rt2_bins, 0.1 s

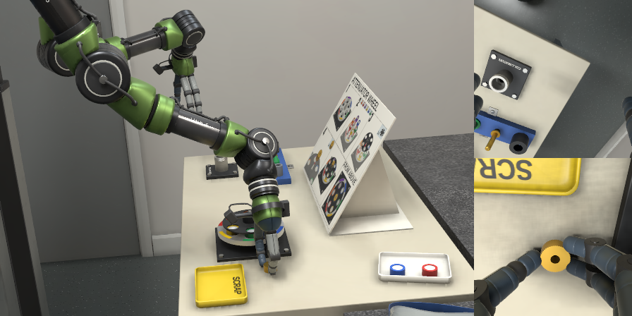R 532 -190 19, 0 0 -100, -22 97 0, 20, tips 0 -19 145, 12 18 146, -12 19 146. L 309 457 186, 0 0 -100, -43 90 0, 126, tips 0 75 145, 12 -74 147, -12 -74 147. Base. Camera 562 -1539 743, -6 94 -34, 100 4 -7

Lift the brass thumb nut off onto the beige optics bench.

0 128 128 130 128 128 128 207 128 127 128 128 129 128 128 129 128 128 128 128 128 128 128 0 128 128 128 128 128 128 128 128 128 128 128 128
